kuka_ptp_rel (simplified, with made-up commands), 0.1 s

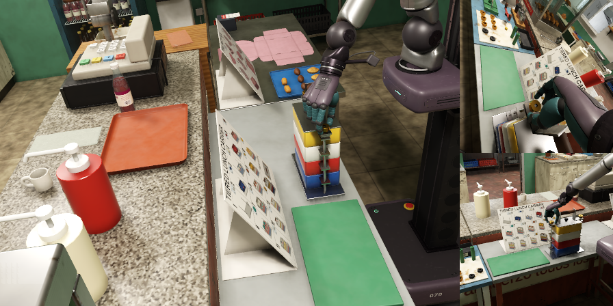R joints -19 17 14 115 21 14 -34, 437 283 249, 0 0 -100, 69 72 0, 21, tips 15 22 125, 15 72 125, 6 43 74, -10 41 65, -22 40 59. Torso joints 757. Base. Camera 688 1254 872, 1 -83 -56, -99 7 -13

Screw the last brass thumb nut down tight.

PTP_REL {A1 3.59, A2 0.93, A3 3.43, A4 -0.86, A5 1.11, A6 1.91, A7 -5.16}
